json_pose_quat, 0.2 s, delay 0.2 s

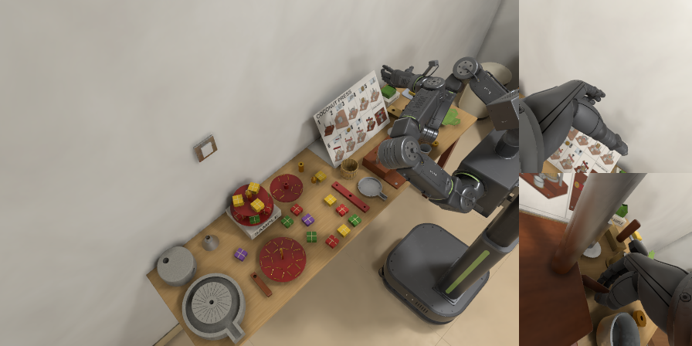R 424 -165 807, 1 1 -100, 67 -74 0, 12, tips 12 25 104, 20 49 106, 6 50 105, -9 34 54, -18 33 49. L 507 -8 1315, 60 -73 -33, -77 -64 1, 81, tips 13 10 103, 18 -89 104, 3 -90 105, -11 -90 102, -24 -88 86. Base. Camera -44 1037 2257, 49 -31 -81, -66 -74 -11
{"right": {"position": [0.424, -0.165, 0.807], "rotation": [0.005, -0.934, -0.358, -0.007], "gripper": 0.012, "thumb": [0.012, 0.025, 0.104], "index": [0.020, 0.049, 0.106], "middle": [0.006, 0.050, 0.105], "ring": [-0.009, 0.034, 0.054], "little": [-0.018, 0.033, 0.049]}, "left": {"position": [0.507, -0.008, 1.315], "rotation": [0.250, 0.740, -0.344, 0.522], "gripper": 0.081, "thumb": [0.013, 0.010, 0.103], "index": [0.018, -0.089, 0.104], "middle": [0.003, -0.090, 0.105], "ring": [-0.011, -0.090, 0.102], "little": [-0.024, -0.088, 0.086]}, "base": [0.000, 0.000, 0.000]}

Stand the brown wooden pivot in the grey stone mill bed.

{"right": {"position": [0.424, -0.165, 0.866], "gripper": 0.000, "thumb": [0.014, 0.038, 0.100], "index": [0.018, 0.041, 0.103], "middle": [0.005, 0.044, 0.103], "ring": [-0.008, 0.033, 0.051], "little": [-0.017, 0.033, 0.046]}}
